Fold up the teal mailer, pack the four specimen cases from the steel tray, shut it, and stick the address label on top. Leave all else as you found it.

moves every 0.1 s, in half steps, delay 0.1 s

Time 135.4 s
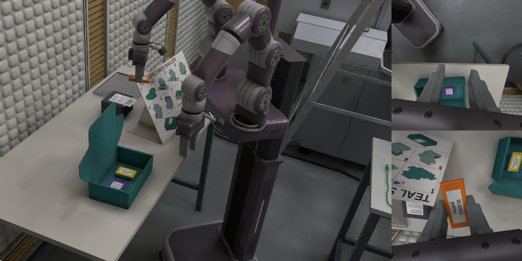C534 R467705635499600502494502400033e517603658 L517706527501600500449501414040e555604563

R514540360497530499500
R502556364497524499500
R494566369496516501500
R487574376496510501500
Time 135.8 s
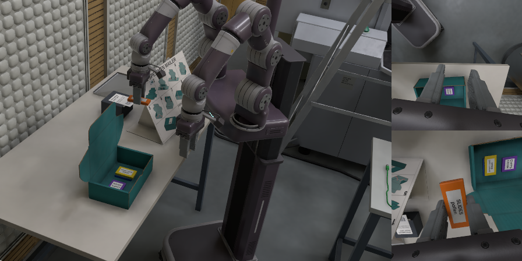C534 R469714607500600502475502403033e510610643 L517706527501600500449501414040e555603563

R483578379
R480580381
R480584381
R479592391
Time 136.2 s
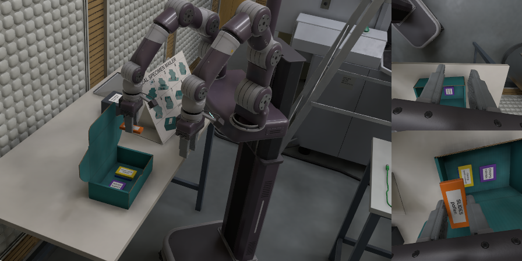C534 R466731581501600502472502404033e500625624 L517706527501600500449501414040e555603563

R480602402
R478618421
R480626441
R480628467
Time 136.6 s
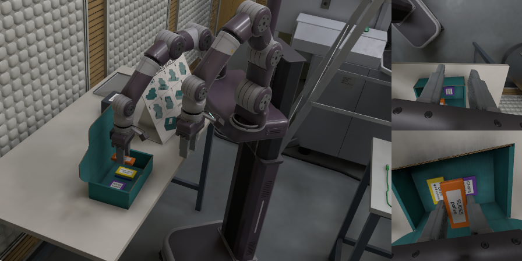C534 R462753563501600502472502404033e494650608 L517706527501600500449501414040e555603563

R484620484
R488592496
R491560501497500502514
R497528502
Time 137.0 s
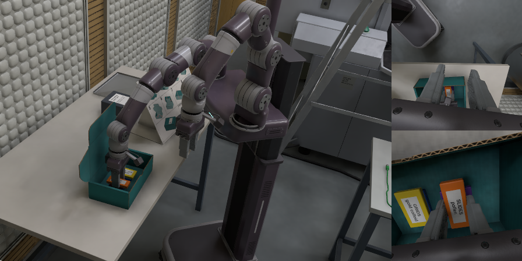C534 R459775559501600501472501404033e491675604 L517706527501600500449501414040e555603563

hold
R501500502
hold
hold
hold
